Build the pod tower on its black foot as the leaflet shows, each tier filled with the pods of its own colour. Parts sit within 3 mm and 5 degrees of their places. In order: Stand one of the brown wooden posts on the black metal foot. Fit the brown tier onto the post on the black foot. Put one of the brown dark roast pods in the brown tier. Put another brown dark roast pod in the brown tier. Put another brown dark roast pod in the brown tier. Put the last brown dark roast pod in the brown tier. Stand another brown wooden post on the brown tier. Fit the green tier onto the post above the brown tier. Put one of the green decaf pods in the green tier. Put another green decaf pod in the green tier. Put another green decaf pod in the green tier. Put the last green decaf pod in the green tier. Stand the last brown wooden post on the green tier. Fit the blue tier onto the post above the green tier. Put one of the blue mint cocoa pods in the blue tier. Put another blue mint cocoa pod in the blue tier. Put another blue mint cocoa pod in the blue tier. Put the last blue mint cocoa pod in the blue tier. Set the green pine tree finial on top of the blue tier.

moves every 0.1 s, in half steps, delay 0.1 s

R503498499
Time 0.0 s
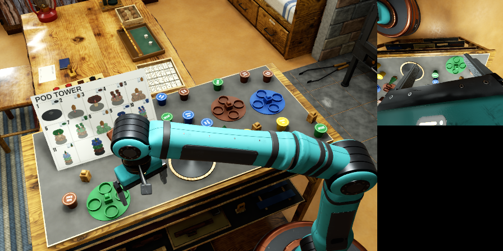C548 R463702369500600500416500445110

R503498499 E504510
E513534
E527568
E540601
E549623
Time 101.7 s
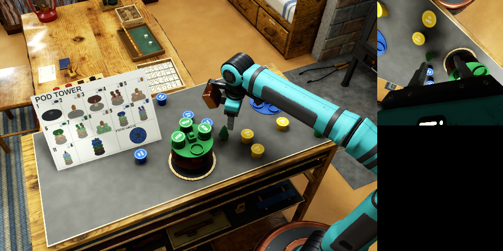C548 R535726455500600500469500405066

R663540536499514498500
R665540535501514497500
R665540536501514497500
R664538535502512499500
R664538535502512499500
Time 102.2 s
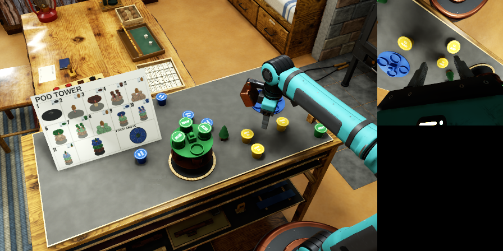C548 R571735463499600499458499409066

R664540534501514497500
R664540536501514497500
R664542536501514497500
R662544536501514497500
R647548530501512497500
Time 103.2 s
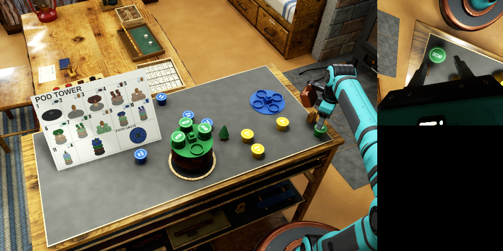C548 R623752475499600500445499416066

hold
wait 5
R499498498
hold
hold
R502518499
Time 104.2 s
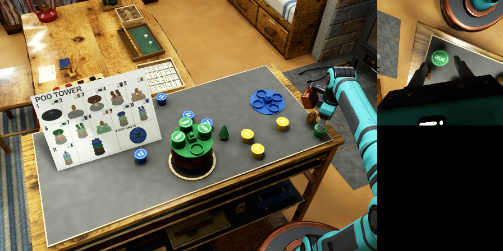C548 R624754475500600500445500416066

R502536499
R502548499
R502546499
R501536497
R501524497
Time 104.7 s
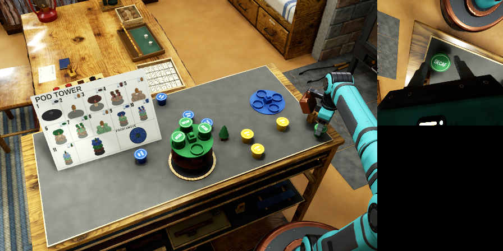C548 R624761475500600500445500416066

R501514497
hold
hold
R500498500500500500482
hold
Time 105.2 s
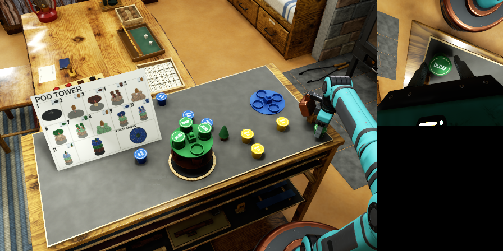C548 R624764475500600500445500416066

hold
hold
R501498497
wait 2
R501480497
R495458496
R470430486500504500500
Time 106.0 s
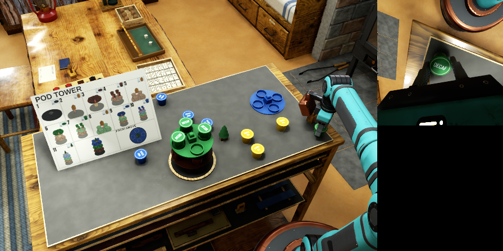C548 R624763475500600500445500416050

R439414473500508500500
R400410458500512500500
R375418447500516500500
R357432440500518500500
R351446436501518502500
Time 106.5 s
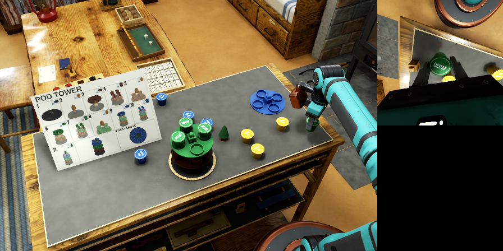C548 R608747469501600500439500421050

R351454436501518502500
R351458436500518503500
R350460437500518503500
R350462437499518501500
R346460435499518501500
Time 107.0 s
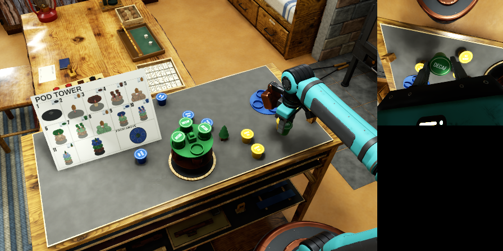C548 R578738457501600501430501429050

R343460434499520501500
R339458431500520503500
R339458431500520503500
R338460432499520502500
R337458432499520502500
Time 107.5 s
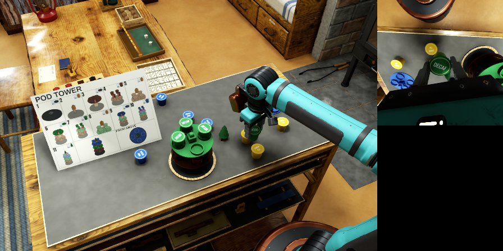C548 R546730444501600501421501439050

R336460435499520502500
R333460438499520502500
R339470453499520502500
R347482473499518502500
R378500491499514502500
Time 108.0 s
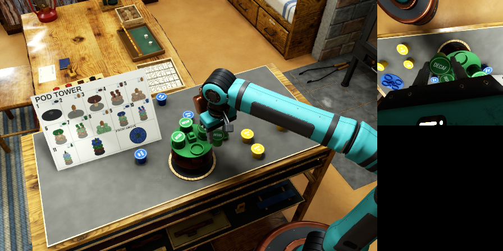C548 R511722432501600501412501452050

R418514500
R455518503
R481512502499502502500
hold
hold
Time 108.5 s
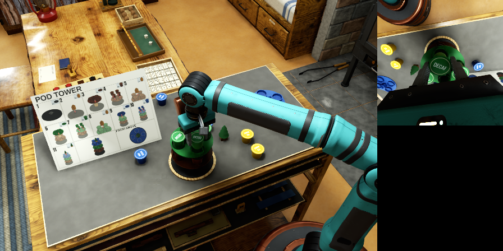C548 R499724432500600500411500455050

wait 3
R504498500
hold
hold
R504496500
hold
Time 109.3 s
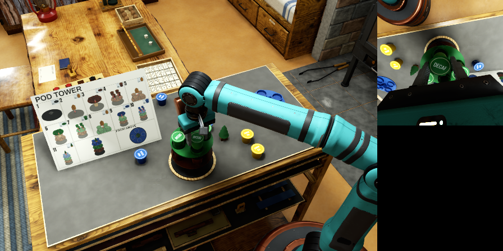C548 R499725432500600500411500455050

hold
R503498499
hold
R503506499
R501518498
R501528498
R501532498
R503526499
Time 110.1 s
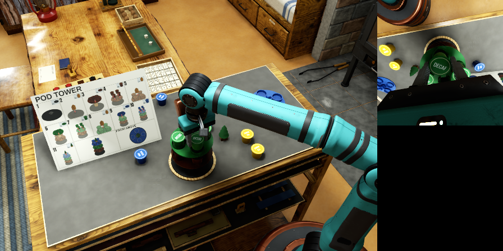C548 R499728432500600500411500455050

R503516499
R503508499
R503504499500500500515
hold
hold
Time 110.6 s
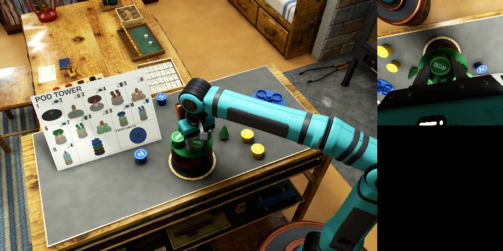C548 R499731432500600500411500455065

hold
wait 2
R503480499
R504462500
R517448506
R537444516
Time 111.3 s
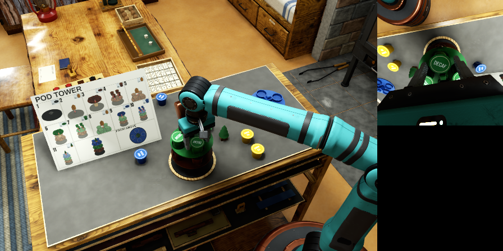C548 R500728432500600500411500455065

R572458534502496501500
R609476550500494500479
R637498565500494500500
R650514572500494500500
R653524575500494500500
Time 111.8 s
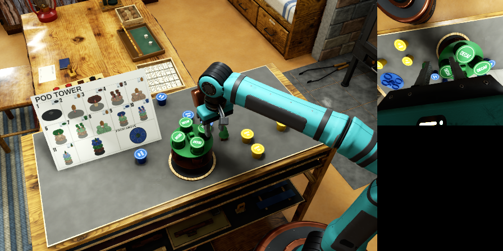C548 R520723442500600500412500452044

R652530576502492501500
R652534577502492501500
R652534577501492498500
R652536577501494498500
R652536577501494498500
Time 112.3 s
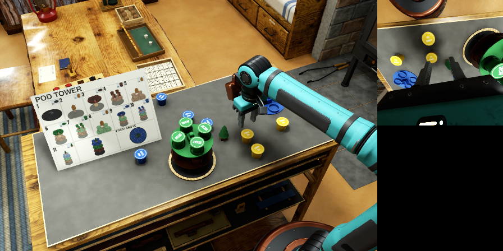C548 R547729456499600499414499448044

R652536577501494498500
R655534577501492498500
R654534578501492498500
R652534577504492498500
R653536577502492497500
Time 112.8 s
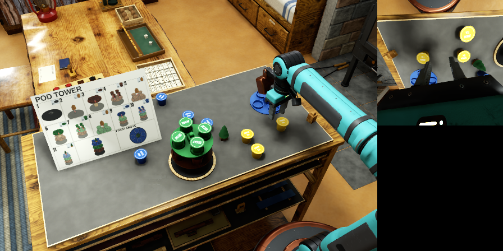C548 R578736472499600499417498444044

R653536577
R652538579501494498500
R649540576501494498500
R637544569501494498500
R618548559501494498500
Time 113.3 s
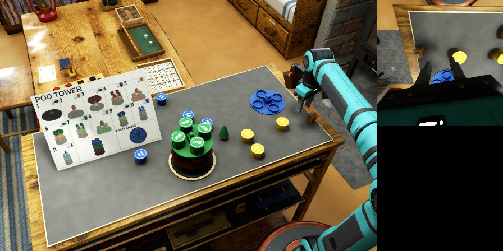C548 R610745489499600500420499440044

R583548542
R552542524
R524528511
hold
R503504500
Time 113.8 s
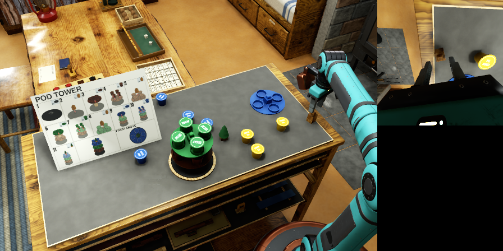C548 R621753495499600500421499439044

hold
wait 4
R498496496
hold
hold
hold
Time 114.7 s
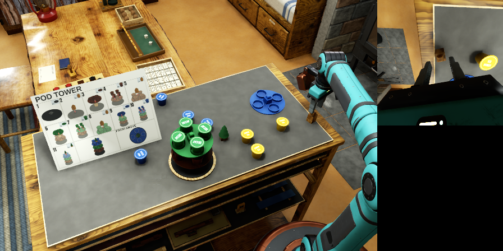C548 R621753495500600500421500439044

R498498499
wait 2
R500520497
R500540497
R500554497
R500554497
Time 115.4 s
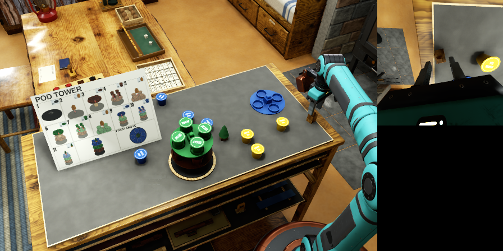C548 R621757495500600500421500439044

R500542497
R500530497
R501516498
hold
hold
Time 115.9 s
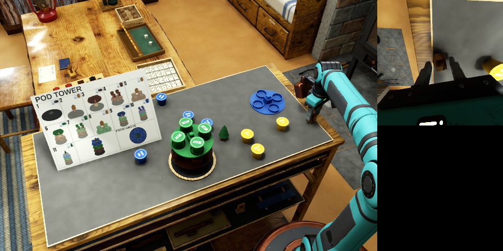C548 R621764495500600500421500439044

hold
R500498497500500500475
hold
hold
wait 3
R500482497
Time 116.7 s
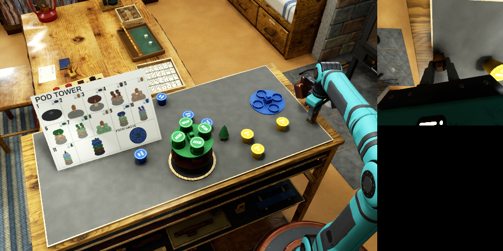C548 R621765495500600500421500439027

R495462496
R474436488
R446418476500504500500
R409414460500506500500
R382418450500508500500
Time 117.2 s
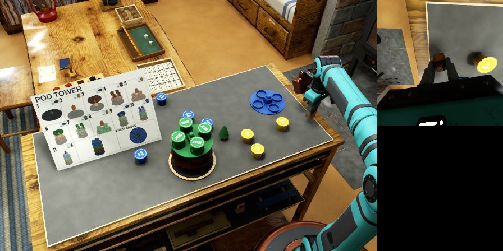C548 R616755493500600500420500440027

R363428443500508500500
R356436439500508500500
R352440436502508501500
R351444437500508503500
R350444436501510503500
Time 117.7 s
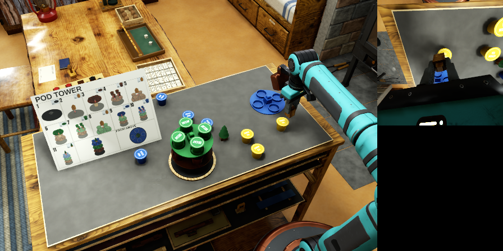C548 R586740481501600501417501445027

R350444436499510502500
R350444437499510502500
R349444436499508502500
R349444436499508502500
R349444436499508502500
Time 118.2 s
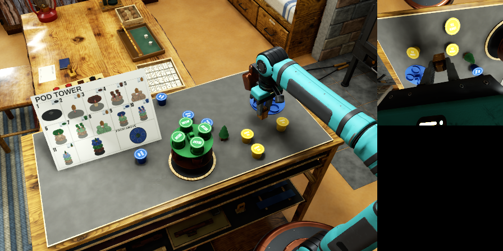C548 R559730470501600501414501450027

R350444436499510502500
R350446436499510502500
R350448436499510502500
R348450436499510502500
R347454435499508502500
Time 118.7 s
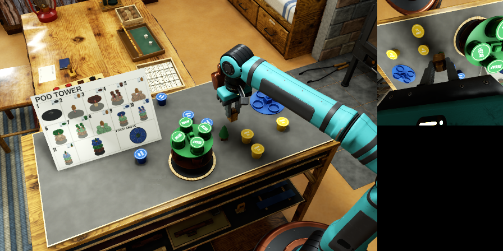C548 R528719457501600501411501455027

R349462436499508502500
R358476441499508502500
R374492448499508502500
R408508461
R443520475
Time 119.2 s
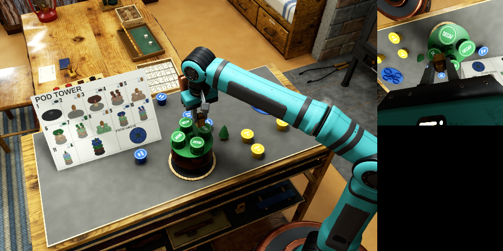C548 R500714446500600501408501460027

R475516487499502502500
R491510496
hold
hold
R503498499
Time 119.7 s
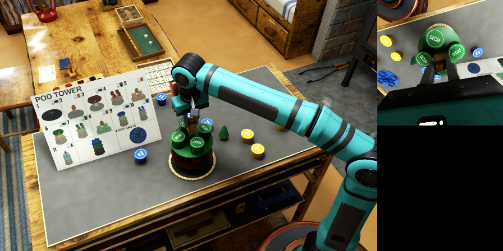C548 R494716443500600500408500461027

hold
hold
hold
hold
R506498502
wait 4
R503510499498500499500
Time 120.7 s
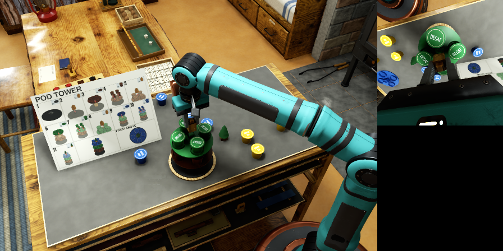C548 R495717444500600500408500461027

R503520499496502498500
R501526498
R501526498
R503520499
R503518499
